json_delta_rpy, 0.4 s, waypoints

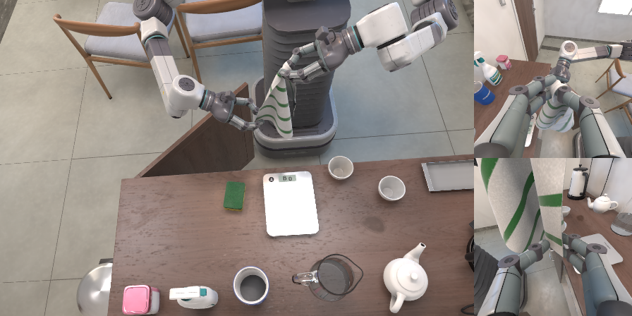R 571 -216 1069, 21 88 -43, 97 -23 0, 8, tips 0 -13 145, 12 13 147, -12 11 147. L 567 -140 1275, 8 -88 -46, -100 -9 0, 0, tips 0 4 145, 12 -3 148, -12 -1 147. Camera 1113 -227 1971, -42 -6 -91, 4 100 -8

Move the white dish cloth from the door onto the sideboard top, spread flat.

{"right": {"position": {"x": 0.0, "y": -0.1, "z": -0.1}, "grip": 0.00, "thumb": {"thumb_x": 0.0, "thumb_y": 8.0, "thumb_z": 0.0}, "index": {"index_x": 0.0, "index_y": -7.8, "index_z": 0.1}, "middle": {"middle_x": 0.0, "middle_y": -9.5, "middle_z": 0.1}}, "left": {"position": {"x": 0.0, "y": 0.0, "z": 0.1}, "thumb": {"thumb_x": 0.0, "thumb_y": -23.0, "thumb_z": -14.2}, "index": {"index_x": 0.0, "index_y": 21.0, "index_z": -11.7}, "middle": {"middle_x": 0.0, "middle_y": 19.2, "middle_z": -10.9}}}
